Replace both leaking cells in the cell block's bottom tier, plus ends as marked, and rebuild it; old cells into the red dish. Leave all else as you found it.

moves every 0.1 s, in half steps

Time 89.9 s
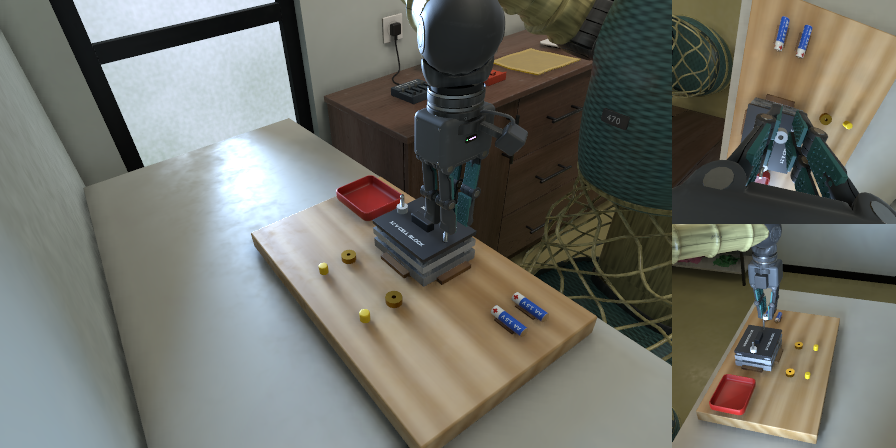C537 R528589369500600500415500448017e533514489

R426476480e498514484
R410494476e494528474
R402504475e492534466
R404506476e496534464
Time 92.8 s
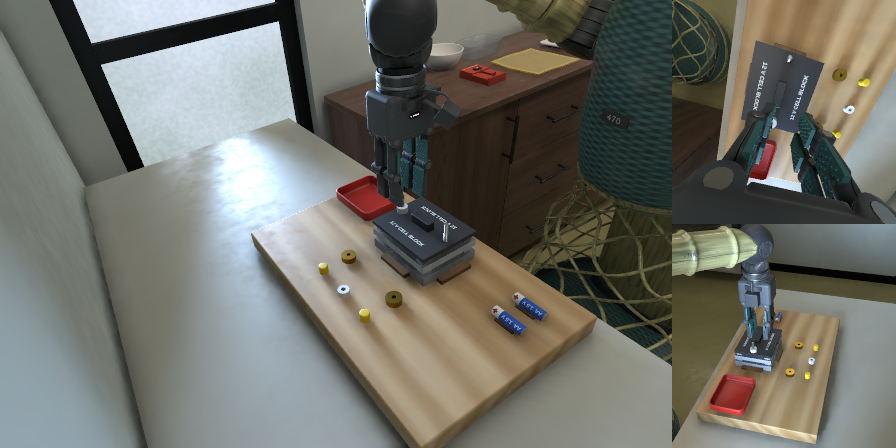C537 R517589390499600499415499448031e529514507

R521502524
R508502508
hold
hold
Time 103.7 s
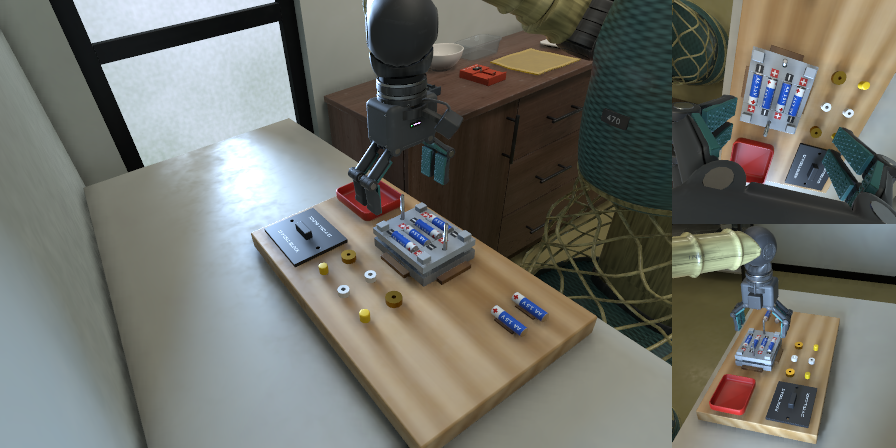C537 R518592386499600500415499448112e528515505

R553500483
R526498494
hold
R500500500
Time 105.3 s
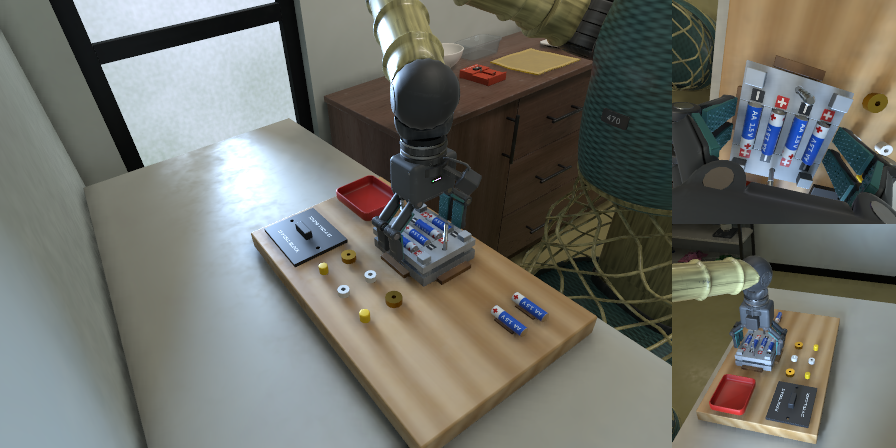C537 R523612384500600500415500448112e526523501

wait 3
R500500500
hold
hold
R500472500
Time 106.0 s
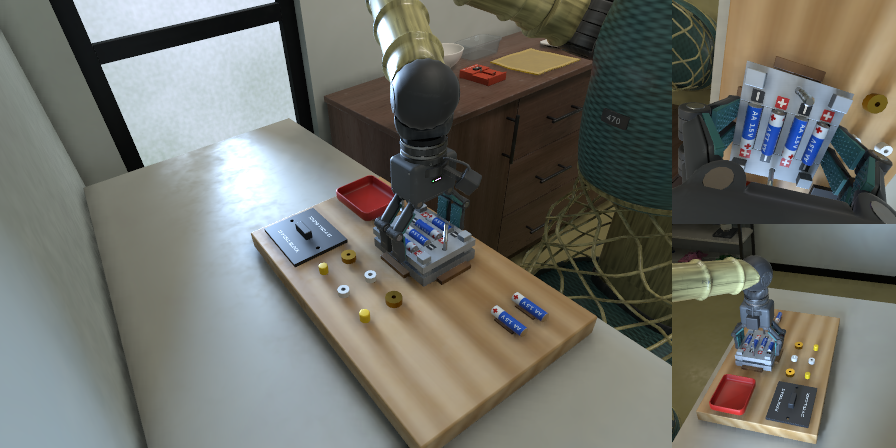C537 R523612384500600500415500448104e526523500

R500444500
R500422500e513470510
R500420496e513474505
R497428477e514478482
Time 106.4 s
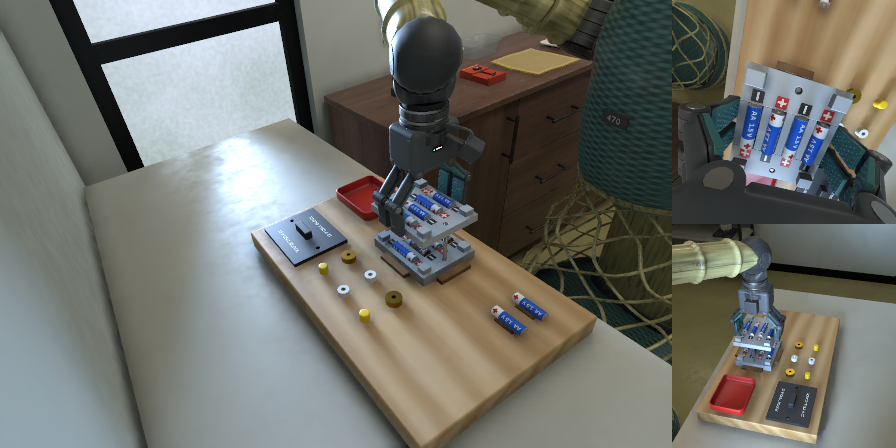C537 R523598384500600500415500448104e528517502

R494442452e515486454
R491470421e516500424
R490492403e518512404
R486500397e518524397
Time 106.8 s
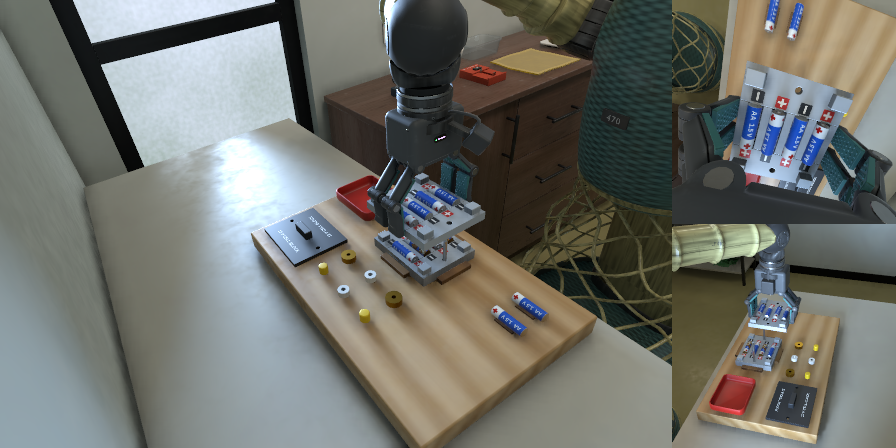C537 R521590369501600500415501448104e532517488

R487500395e523528397
R487500395499500502500e528530395
R489504396e533534394
R489516400
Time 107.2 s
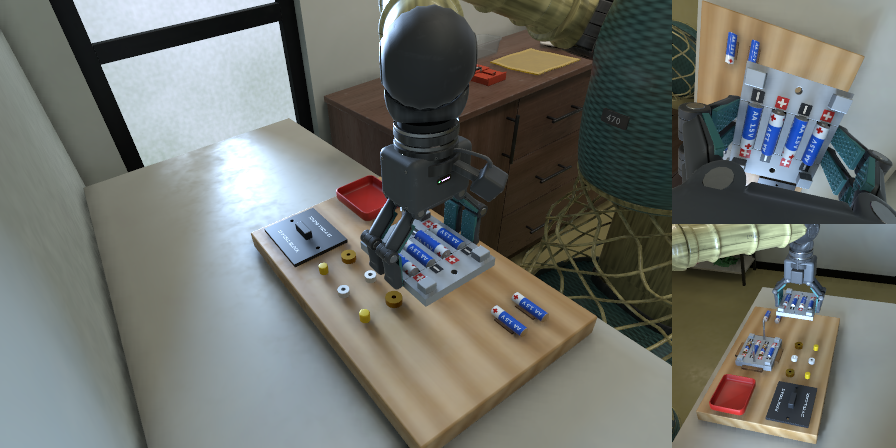C537 R517590346501600501415501448104e537524464

R489534411
R491564438
R495590470e498554469
R497594490e486550492
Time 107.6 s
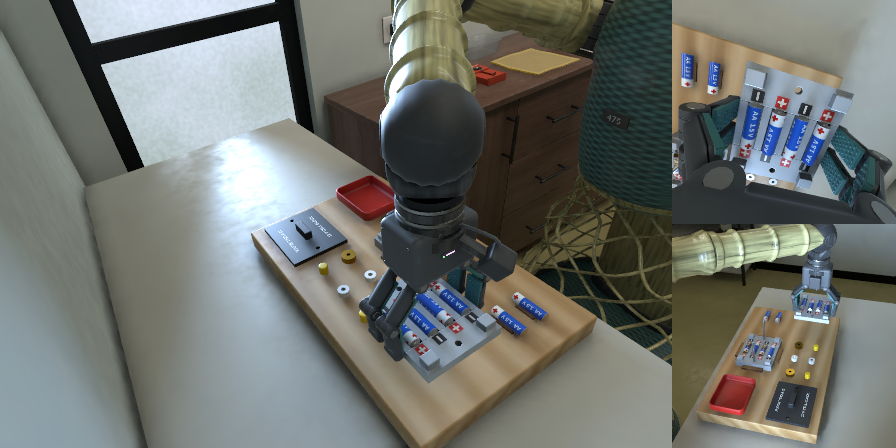C537 R516603333500600501415501448104e542534449

R498586499e486542498
R500564500
R502544501500500500510
R501520503
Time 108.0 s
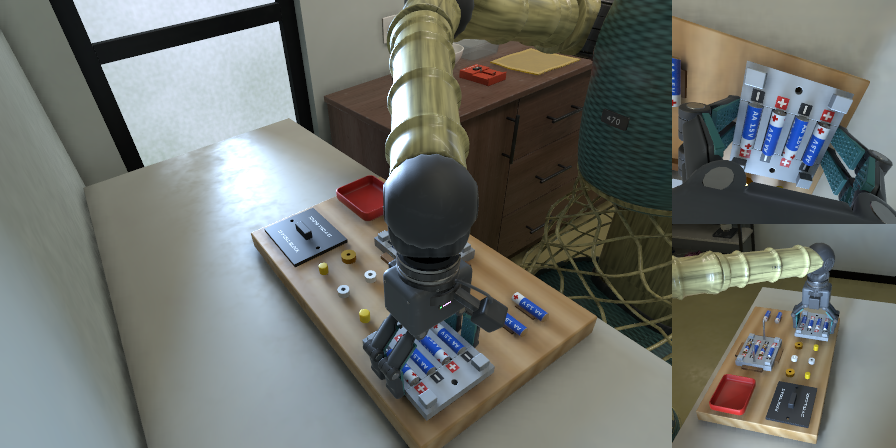C537 R516618332500600500415500448106e539541449

hold
hold
hold
hold
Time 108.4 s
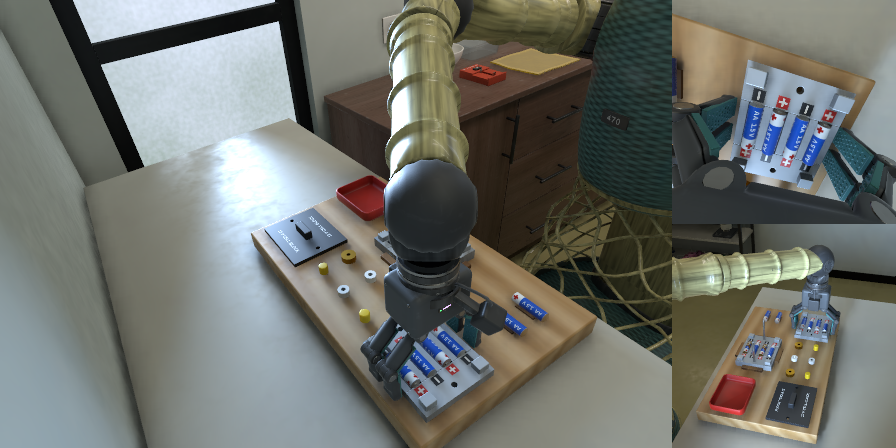C537 R516618332500600500415500448112e539542449

hold
hold
hold
hold
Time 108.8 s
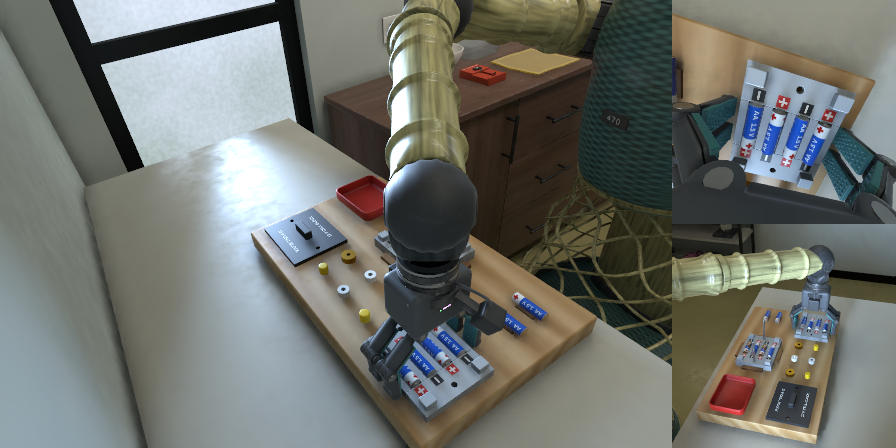C537 R516618332500600500415500448112e539542449

R500468500
R500432500
R502404501e511460505
R505400504500500500460e510460508
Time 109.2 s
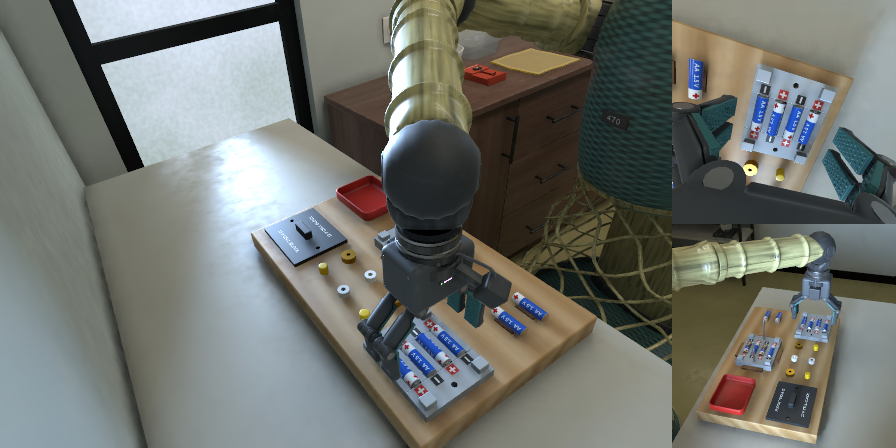C537 R516606332500600500415500448112e541536449

R505406526500500500460e501448529
R511418552500500500460e490442556
R517446579500500500460e476444585
R521476597501500498460e466452603
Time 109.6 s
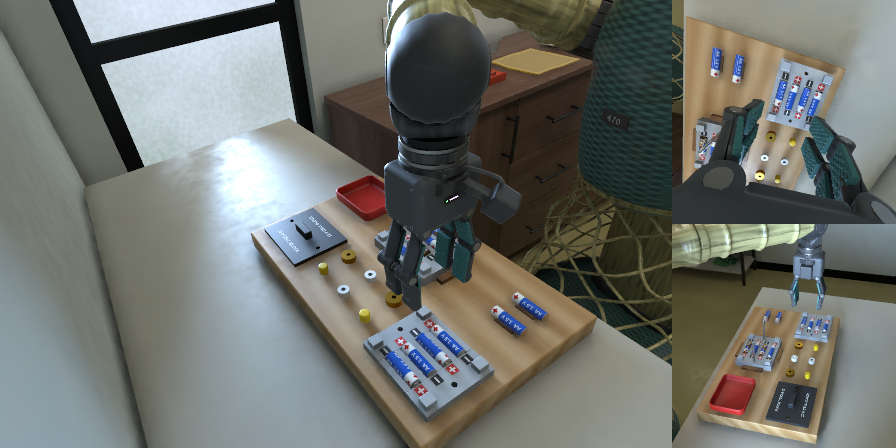C537 R518589343499600500414499448058e539524461

R524494605501500498460e467460607
R525500608501500498468e471468607
R526500606e476472605
R522502600e481476598
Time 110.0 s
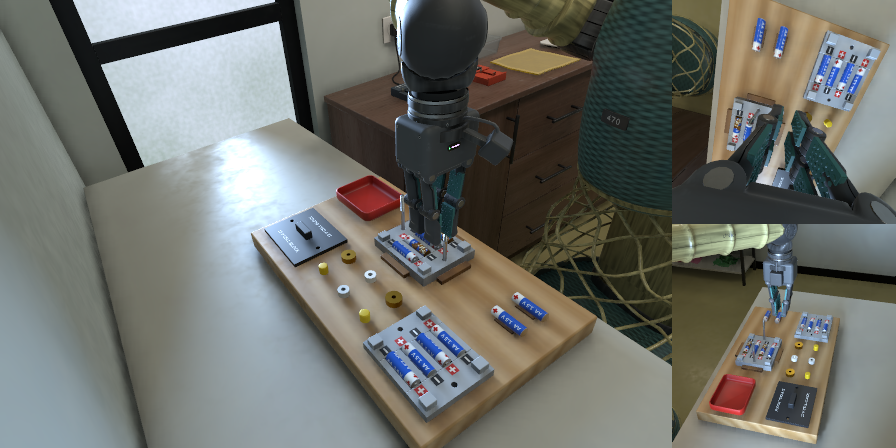C537 R523588365499600499415499448015e533516485

R518502583e487482579
R514502562e492490557
R509502532e495496528
hold
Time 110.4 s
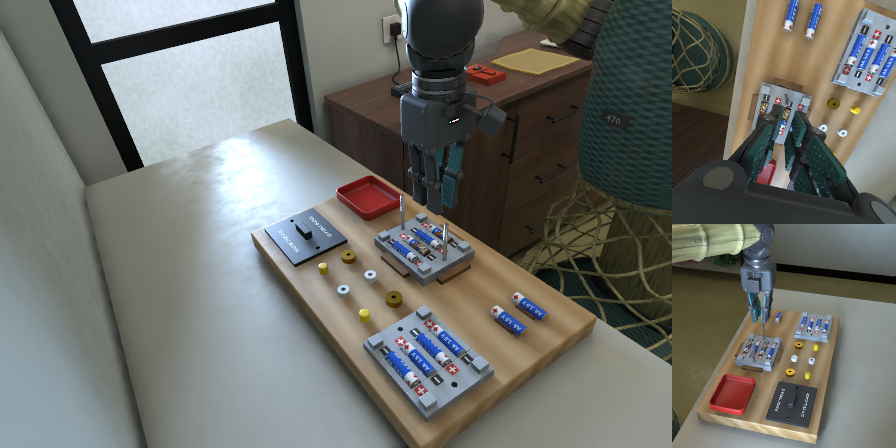C537 R526588379500600499415500448015e531513498

hold
hold
R513500531
R523508559
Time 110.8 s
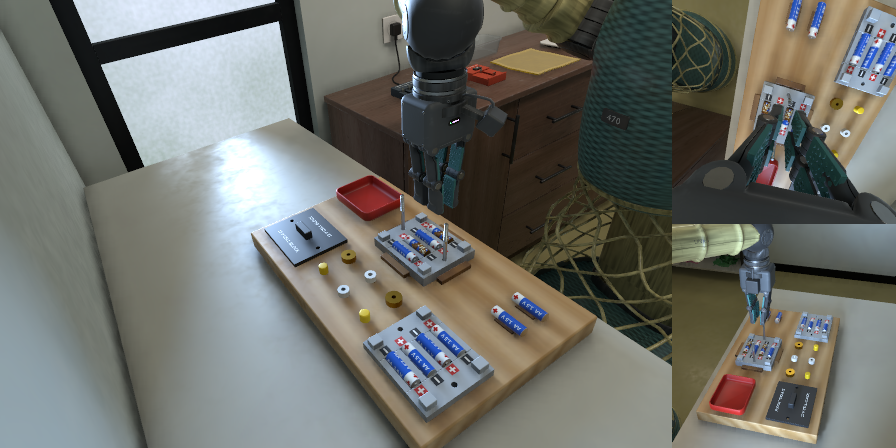C537 R527589381500600500414500448015e531512500

R521542554500498500500e487510547
R514580529e481532520
R505592509e481536499
R501576503e486530492
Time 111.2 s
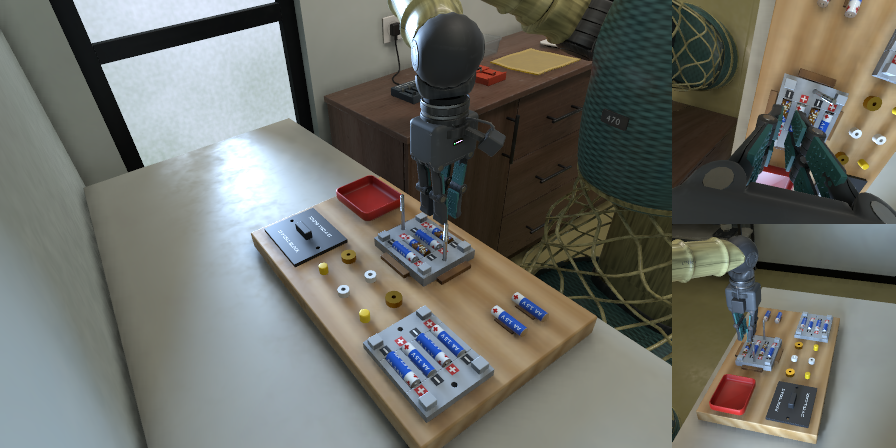C537 R531603389500600500415500447015e528516506

R502546501e490520492
R501528498
R500518500
R500516500
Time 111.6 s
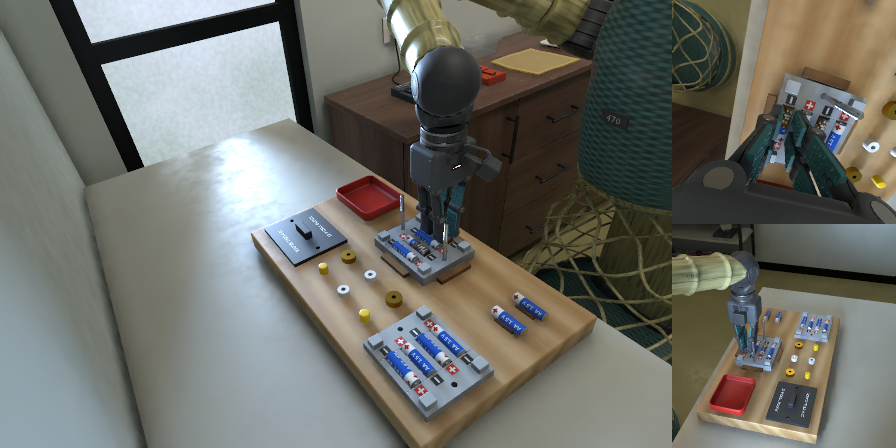C537 R531610389500600500415501447014e526519504

hold
R498504499
R498504499500500500493
R498504499499500502494
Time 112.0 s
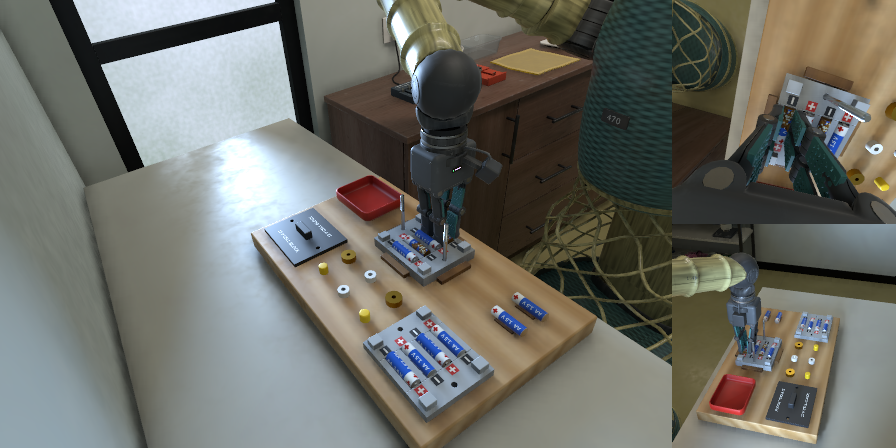C537 R531611389501600500415501447013e526520504

R498504499499500502494
hold
hold
R498504499500500500504
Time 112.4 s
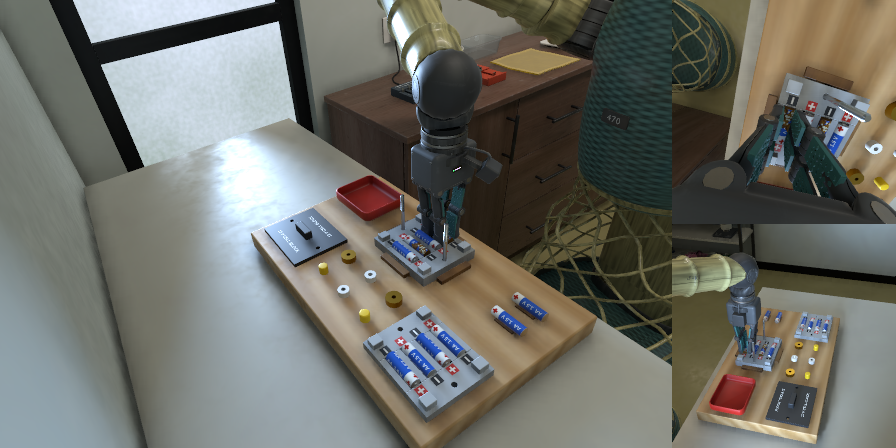C537 R531611389500600500415500447013e526520504

hold
hold
hold
hold
R498472499
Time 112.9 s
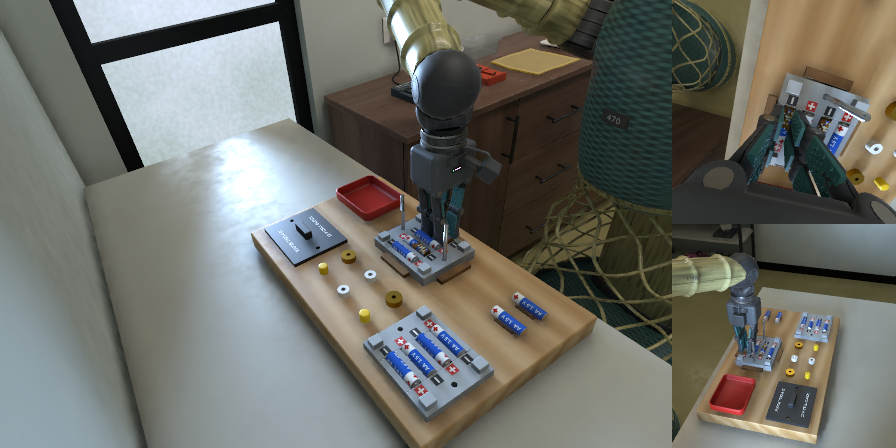C537 R531611389501600500415501447013e526520504

R498438499e511476511
R499408502e515466517
R495402511e517464522
R478424537e510474545
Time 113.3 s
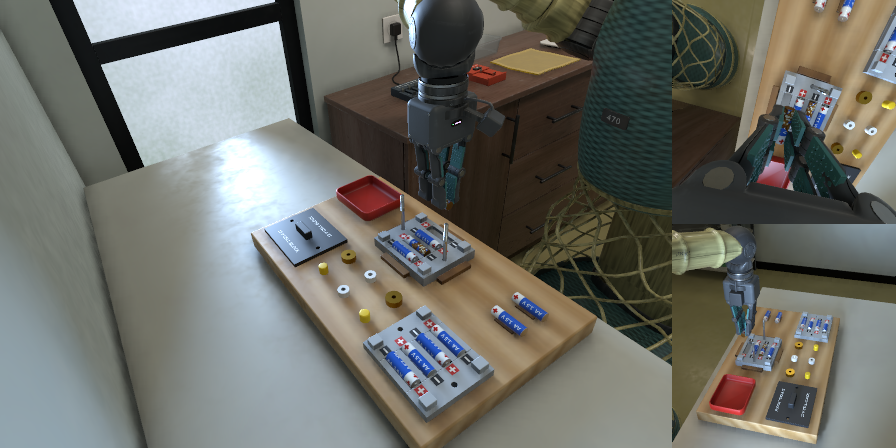C537 R530592391500600500415500447013e529513508

R458456565e502490570
R444480585500502500500e496502585
R443494591e495510586
R444500589e497512585
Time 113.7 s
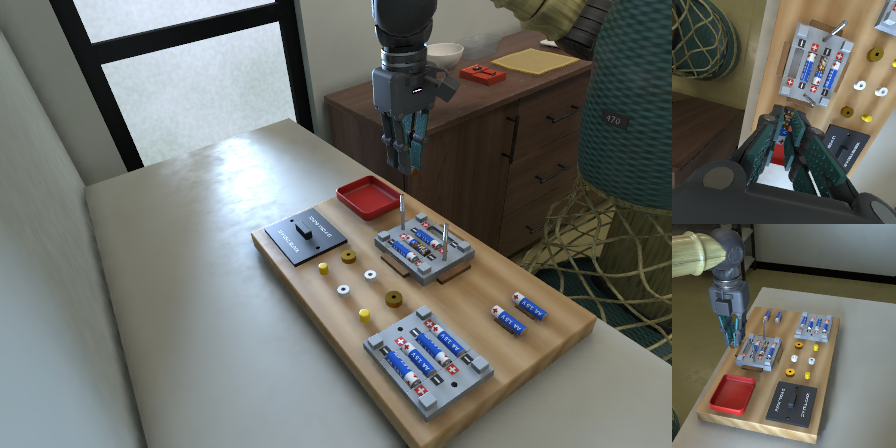C537 R518588409500600499415500448013e529513525

R442506589e499516582
R448526580e494524571
R458548565e492530555
R476556538e490528529
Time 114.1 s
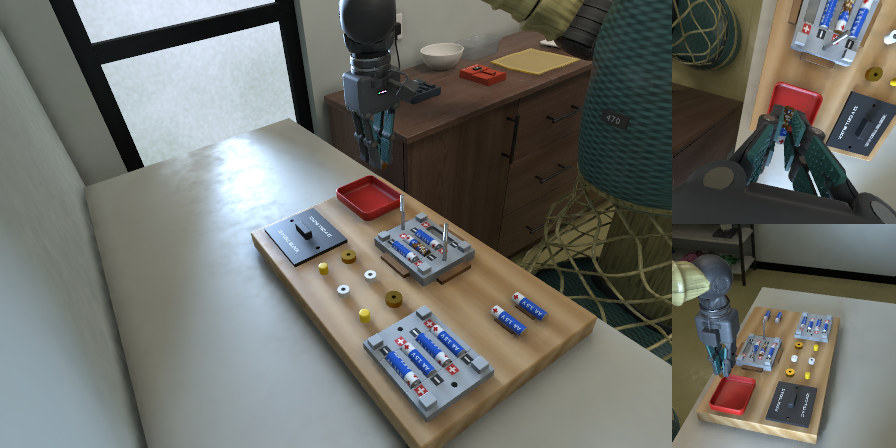C537 R508595425500600500415500448013e528518541

R492550514
R499528502
R500510500
hold
